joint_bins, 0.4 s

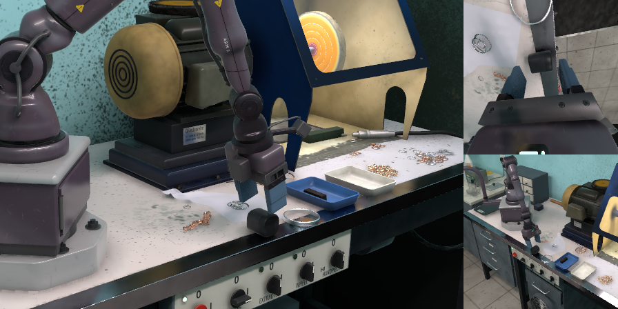R joints -8 43 11 119 2 6 -32, 364 137 69, 18 18 -97, 71 -70 0, 60. Camera 359 -1096 528, -4 95 -30, 100 5 3

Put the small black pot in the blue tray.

125 142 125 123 129 118 130 162
